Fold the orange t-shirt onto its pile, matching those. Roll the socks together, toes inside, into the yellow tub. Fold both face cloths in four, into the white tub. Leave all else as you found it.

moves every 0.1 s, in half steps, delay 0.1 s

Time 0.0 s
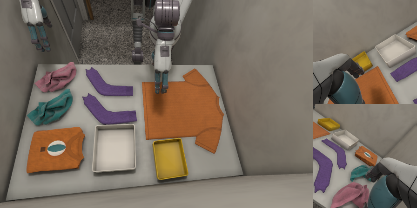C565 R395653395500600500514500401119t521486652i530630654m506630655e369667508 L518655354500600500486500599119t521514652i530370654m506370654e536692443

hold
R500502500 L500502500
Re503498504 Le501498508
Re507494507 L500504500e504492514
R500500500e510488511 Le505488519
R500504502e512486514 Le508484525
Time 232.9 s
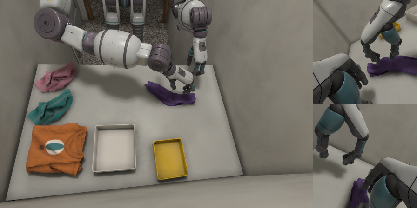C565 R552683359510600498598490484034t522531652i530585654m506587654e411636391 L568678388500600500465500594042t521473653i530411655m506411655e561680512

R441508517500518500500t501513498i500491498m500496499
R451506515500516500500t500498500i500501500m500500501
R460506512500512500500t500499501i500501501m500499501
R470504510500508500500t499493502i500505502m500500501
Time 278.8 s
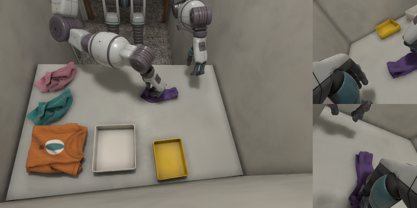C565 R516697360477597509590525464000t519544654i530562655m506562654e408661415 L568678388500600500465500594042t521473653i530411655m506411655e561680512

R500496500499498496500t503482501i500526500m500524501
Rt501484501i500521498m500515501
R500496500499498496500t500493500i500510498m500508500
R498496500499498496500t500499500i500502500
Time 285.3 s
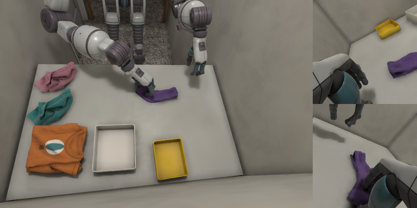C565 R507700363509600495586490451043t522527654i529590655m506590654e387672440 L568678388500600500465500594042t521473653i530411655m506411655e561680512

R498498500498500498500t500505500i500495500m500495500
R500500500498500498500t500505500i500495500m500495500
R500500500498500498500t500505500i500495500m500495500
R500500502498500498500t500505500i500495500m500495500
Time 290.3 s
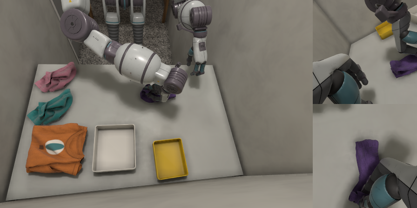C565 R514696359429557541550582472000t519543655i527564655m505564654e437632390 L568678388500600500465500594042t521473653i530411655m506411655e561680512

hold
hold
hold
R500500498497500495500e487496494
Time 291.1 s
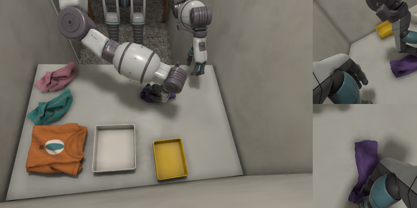C565 R514697359431561539552580470002t520543655i529564655m506566654e434630388 L568679388500600500465500594042t521473653i530411655m506411655e561680512

R500504500496500489500t501498499i501512499m500508501
R502502500497500493500t501498499i501511499
R500500500t501499500i500504500m500504501
Ri500498500
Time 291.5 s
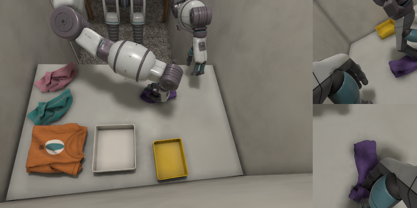C565 R514697359435567536558574467014t521541653i530577654m506575654e429630387 L568679389500600500465500594042t521473653i530411655m506411655e561680512

Rt500503500i500499500m500501500
Rt501508498i500497499m500498499
Rt501509498i500497499
R500500500499500496500t500501499i500501500m500502500
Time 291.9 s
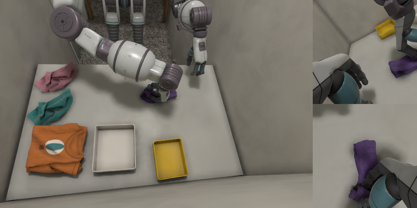C565 R514697358435567536558574467011t522544652i530576654m506574654e429630387 L568679389500600500465500594042t521473653i530411655m506411655e561680512

R502498498495500491500t499488501i500509501m500510501
R502498498492498487500t499481501i500513501m500514501
R504498499491498482500t500484501m500514501
R504500499489498478500i500506500m500512501
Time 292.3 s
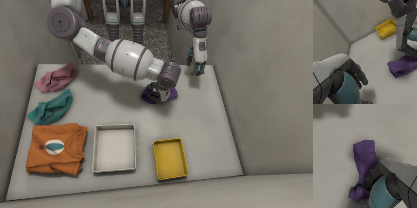C565 R515697358439572534563570465025t521536653i530583654m506580653e426631388 L568678388500600500465500594042t521473653i530411655m506411655e561680512

R505500497488498474500m500511501
R505500497486498472500m499509501
R504498499484498469500m499506501
R506498499484496469500m499504502
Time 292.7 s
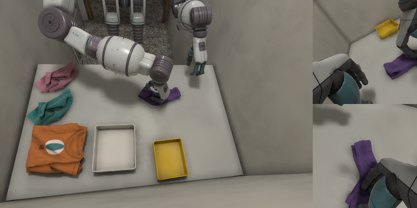C565 R516697357452584526574554460042t522528653i530589654m506591654e415634390 L568679389500600500465500594042t521473653i530411655m506411655e561680512

R504498499486496472500m500501501
R504498499488498476500m500499501
R504498499489498480500m501496500
R502500498491498482500m501495499
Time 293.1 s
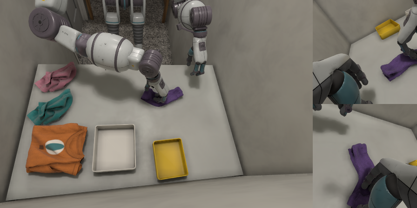C565 R518697357467593517583537458044t522527653i530589654m505594655e405638394 L568678388500600500465500594042t521473653i530411655m506411655e561680512

R502500500494498487500
R500500500497500493500
hold
hold
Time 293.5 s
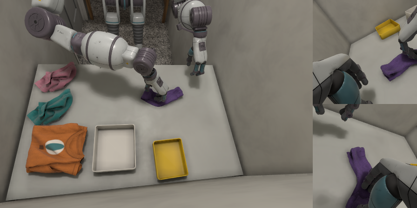C565 R519696356478597511587525457041t522527653i530589654m506589654e400640396 L568678389500600500465500594042t521473653i530411655m506411655e561680512

hold
hold
R498490502497500493500
R498480502494500489500
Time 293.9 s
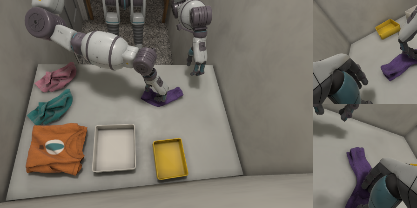C565 R519697356478597511587525457041t522527653i530589654m506589654e400640396 L568678388500600500465500594042t521473653i530411655m506411655e561680512

R496476501494500487500e469498505
R498476502494500487500
R498476500494500487500
R498478502494500487500
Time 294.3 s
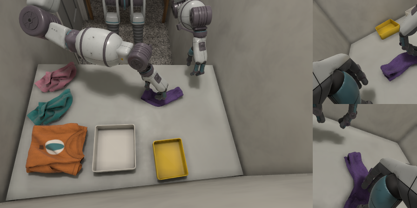C565 R519691356487599506589514456041t522527653i530589654m506589654e394640397 L568678388500600500465500594042t521473653i530411655m506411655e561680512

R498486500
hold
hold
hold
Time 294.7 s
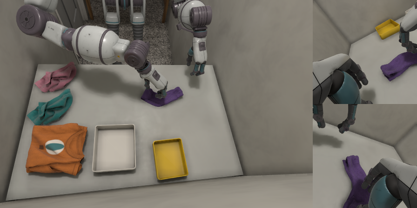C565 R519689356492600504589509455041t522527653i530589654m506589654e391641399 L568678389500600500465500594042t521473653i530411655m506411655e561680512

hold
hold
Re507524517
Re519548535
R502504502e527560547
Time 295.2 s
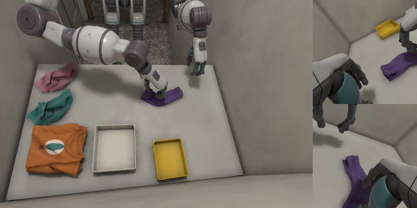C565 R519689356492600504589509455041t522527653i530589654m506589654e391642400 L568678388500600500465500594042t521473653i530411655m506411655e561680512

R502500500e531558547
Re533556550
Re537554550
Re541550551
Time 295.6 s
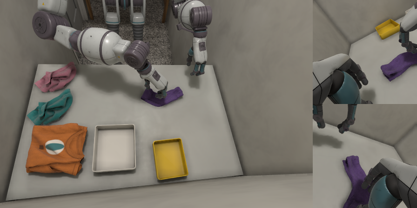C565 R519689356492600504589509455041t522527653i530589654m506589654e397654409 L568679389500600500465500594042t521473653i530411655m506411655e561680512

R502500502e543548551
R502502502e533534537
Re515516519
hold
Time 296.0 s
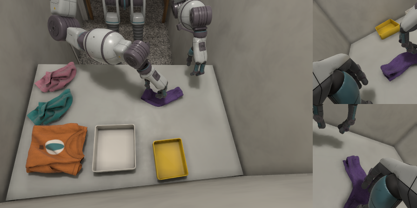C565 R519689356492600504589509455041t522527653i530589654m506589654e405664419 L568679389500600500465500594042t521473653i530411655m506411655e561680512

hold
hold
R491500503498498498500t500502500i500497500m500497500
R483500505499498496500t500504500i500496500m500495500
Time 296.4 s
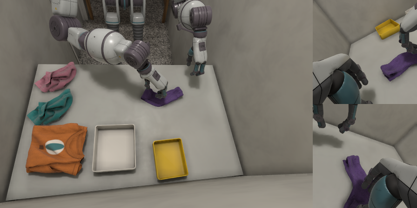C565 R519689356492600504589509455041t522527653i530589654m506589654e406664419 L568679388500600500465500594042t521473653i530411655m506411655e561680512

R474502508497498493500i500496500
R472502508495498491500t500503500i500496500m500497500
R468506509496498489500t500499500i500501500m499500500
R468508509496496487500t500504500i500498500m500499500
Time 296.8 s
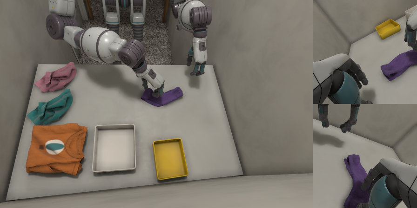C565 R515689357496600501590504456033t522531653i530584654m506584654e400665423 L568678388500600500465500594042t521473653i530411655m506411655e561680512

R468512509494496487500t499500500i500499500m500499500
R474514508494496487500i499500500m500499500
R483516505496496487500t500505499i500497499m500498499
R491518503496498489500t500501500i500499500m500500501
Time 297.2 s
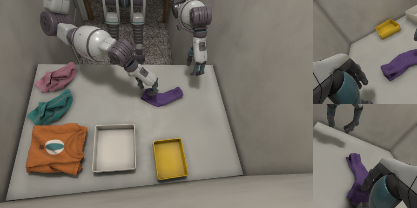C565 R510691359504600498591495458031t522532653i530583654m506583654e390667429 L568678388500600500465500594042t521473653i530411655m506411655e561680512

R498520502497498491500t500502500m500499500
R500522502497500495500t500505500i500497500m500498500
R498518500499500496500t500499500i500501500m500501500
R498518500i500501500m500501500
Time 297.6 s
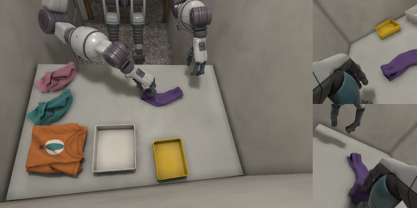C565 R508695359511599495591488460027t521534653i530582654m506582654e387669434 L568678389500600500465500594042t521473653i530411655m506411655e561680512

hold
R500504500
hold
hold
R500506500
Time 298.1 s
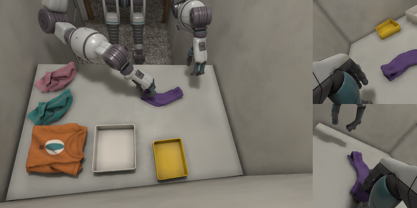C565 R508697359513599495591486460029t521533653i530582654m506583654e386669435 L568678388500600500465500594042t521473653i530411655m506411655e561680512

R500510500
R500514500
R500512500
R500512500
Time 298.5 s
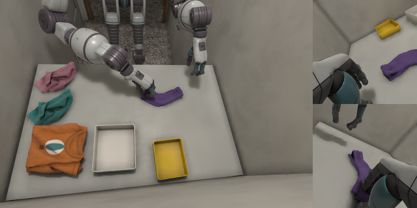C565 R508699359513599495591486460029t521533653i530582654m506582654e386669435 L568678388500600500465500594042t521473653i530411655m506411655e561680512

R500512500
hold
R500508502t500500501
Ri500501501
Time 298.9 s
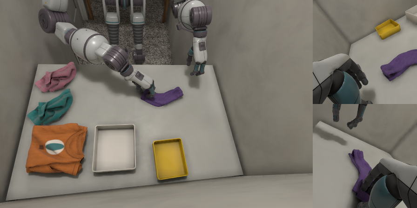C565 R508700359513599495591486460028t521533653i530582654m506582654e387669436 L568678389500600500465500594042t521473653i530411655m506411655e561680512

Rm500501501
Rt501501500i500499500m500499500
R502508498498500498500t500505500i500496500m500495500
R504508499i500494500
R504508499498500498500t500505500m500495500
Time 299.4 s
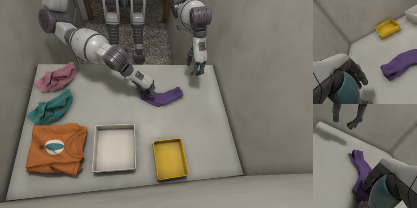C565 R508700359513599494591485460024t521536653i530580655m506580654e387670436 L568679389500600500465500594042t521473653i530411655m506411655e561680512

R504508499499500496500t500505500i500494500m500495500
R504506499t500504500i500494500m500495500
R502506498498500498500t500504500i500494500m500495500
R504506499498500498500t500505500i500493499m500495500
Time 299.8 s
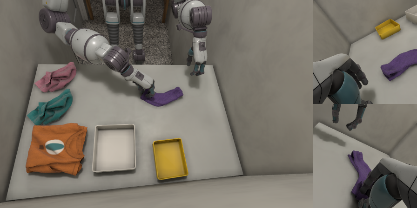C565 R509700359515599493590483460013t521541653i530574655m506574654e387670436 L568679389500600500465500594042t521473653i530411655m506411655e561680512

R502506498498500498500t500505500i500493499m500495500
R502506498499500496500t500505500i500493500m500495500
R502504498t500505500i500494500m500495500
R502504498500500498500t500506500i500493499m500495500
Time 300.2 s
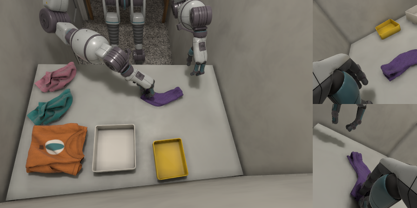C565 R510700358518598492590480461002t521546654i530567656m506568655e387670437 L568678389500600500465500594042t521473653i530411655m506411655e561680512

R504504499500500498500t500508499m500495499
Rt500503499i500496499m500494500
Rt501511497i500492498m500498499
R500506500t502522493i499485495m500495497
Rt503532488i498480491m501492495
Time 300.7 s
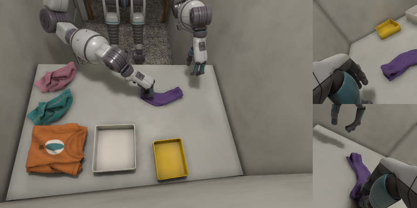C565 R511700358519598492590479461000t521545655i530565656m506564655e387670437 L568678389500600500465500594042t521473653i530411655m506411655e561680512

Rt504533487i498478491
Rm501492496
hold
hold
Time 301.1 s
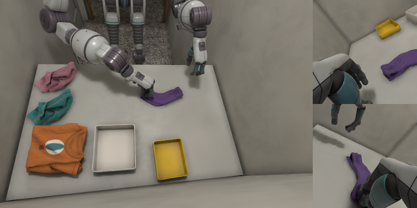C565 R511700358519598492590479461000t520548654i533563655m506563654e387671438 L568678389500600500465500594042t521473653i530411655m506411655e561680512

Ri498479491
hold
R500502498501500504500
R502498498504500511500
R504496499506500513500
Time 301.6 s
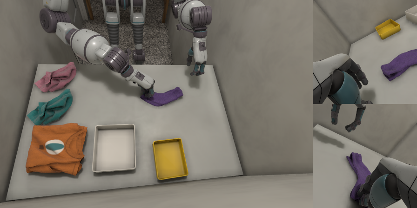C565 R511700358519598492590479461000t520548654i533563655m506563654e387670437 L568678389500600500465500594042t521473653i530411655m506411655e561680512

R506496499506500515500
R507494497508500515500
R507490497507500517500
R507490497509500520500
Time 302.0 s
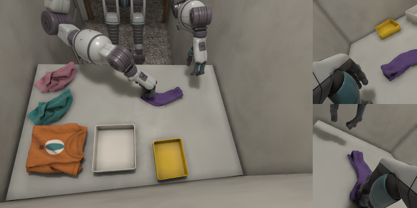C565 R511699358509600496591491460000t520548654i534562655m506563654e391669432 L568678388500600500465500594042t521473653i530411655m506411655e561680512

R509488495511500524500
R511488494512500526500
R513490496512500528500
R513492496514500530500
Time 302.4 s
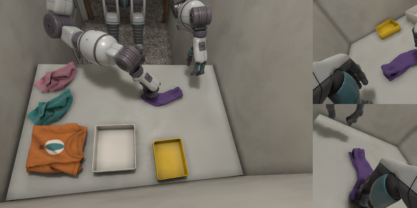C565 R512697358493600503591508460000t520548654i534562655m506563654e398665423 L568678388500600500465500594042t521473653i530411655m506411655e561680512

R513492494513500532500
R515492492513498532500
R517494495513498532500
R517494493513498532500e563454445
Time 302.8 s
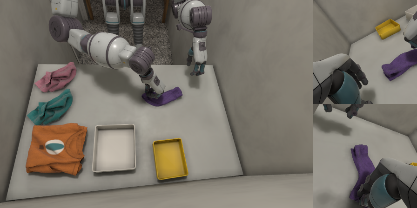C565 R514695357474596511588528462000t520548654i534562655m506563654e410659412 L568678388500600500465500594042t521473653i530411655m506411655e561680512

R517496493513496532500e558440438
R515498492513496532500e552434435
R515500492512498530500e553436443
R515504494510498526500e550440453
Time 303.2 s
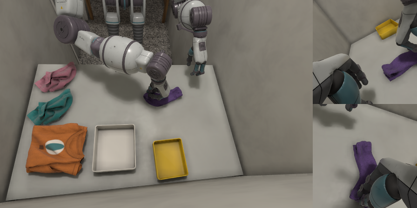C565 R517694356450584520578554468000t520548654i534562655m506563654e423648400 L568678388500600500465500594042t521473653i530411655m506411655e561680512

R515500494509498524500e549440459
R513502494509498520500e546446465
R513506496507498517500e545454472
R509504495506498515500e543466484
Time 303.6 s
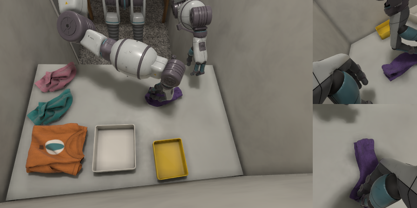C565 R519694355437574524569567473000t520548654i534562655m506563654e433636392 L568678388500600500465500594042t521473653i530411655m506411655e561680512

R511502496506498515500e543476494
R509506497506498513500
R508506499504498511500
R505500497501498506500
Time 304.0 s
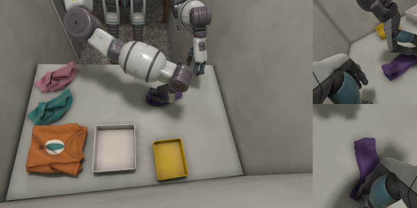C565 R520695354428564527560577478000t520548654i534562655m506563654e442630390 L568679389500600500465500594042t521473653i530411655m506411655e561680512

hold
hold
hold
L488506502494506497500
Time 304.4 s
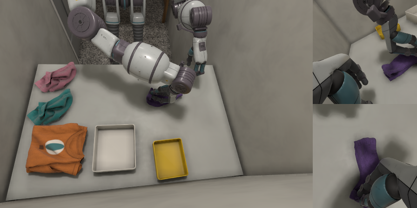C565 R521695354426561526558579479000t520548654i534562655m506563654e445629390 L568678388500600500465500594042t521473653i530411655m506411655e561680512

L477514505488512496500
L470518510484514496500
L470516510483514495500
L469518507483514495500
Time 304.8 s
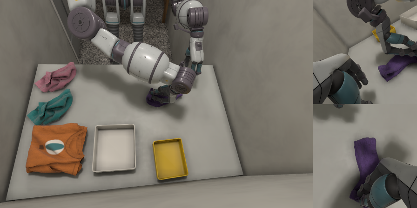C565 R521695354426562526558579479000t520548654i534562655m506563654e445630390 L565680389502600495470505595042t521473653i530411655m506411655e560680518

L473518506484514496500
L483512504490510498500
L493504503
hold
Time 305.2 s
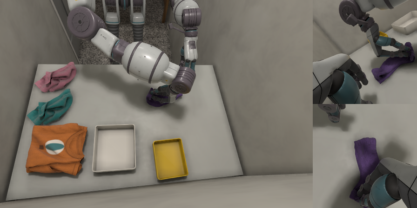C565 R521695354426562526558579479000t520548654i534562655m506563654e445630390 L559683390504599483480517597042t521473653i530411655m506411655e558679529

hold
L488508502492506499500
L477514505484512498500
L470518510480514497500
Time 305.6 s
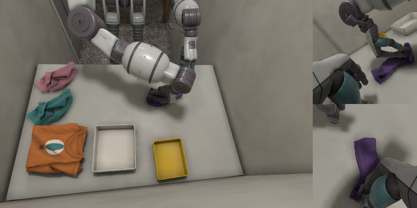C565 R521695354426562526558579479000t520548654i534562655m506563654e445629390 L558684390503598481482519596042t521473653i530411655m506411655e558679530

L470514510480514499500
L470516510480514499500
L475516506482514497500
L483512504488510498500
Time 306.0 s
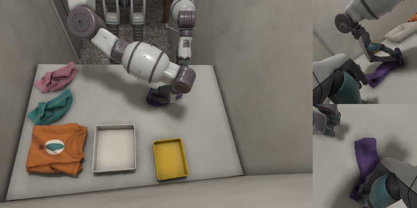C565 R521695354426562526558579479000t520548654i534562655m506563654e445630390 L552687391502595468492533594042t521473653i530411655m506411655e556676542

hold
hold
hold
hold
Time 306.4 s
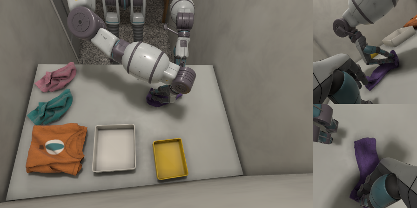C565 R521695354426562526558579479000t520548654i534562655m506563654e445630390 L550688391502593463496537593042t521473653i530411655m506411655e557674546

R504500501500498500500
R508500499500496498500
R512498498499494496500
R513498496499492496500e503484492
R517498496499490496500e504478488
